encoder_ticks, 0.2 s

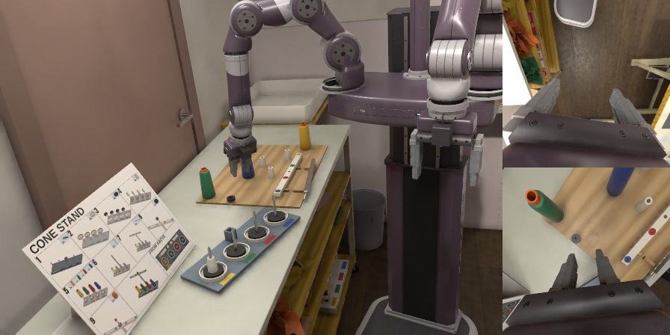R joints 57 33 50 93 -105 18 -13, 189 -508 135, -16 -28 -94, -87 49 0, 36. L joints -1 26 8 103 0 42 1, 458 180 347, 0 0 -100, 0 100 0, 94. Torso joints 892. Base. Camera 1331 353 795, -74 -53 -42, -52 84 -13
2698,2420,2616,3107,848,2248,1898,36,2036,2347,2143,3222,2048,2528,2060,94,892,0,0,2048

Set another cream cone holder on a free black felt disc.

2808,2385,2687,3077,765,2251,1918,36,2036,2348,2143,3221,2047,2528,2061,94,892,0,0,2048
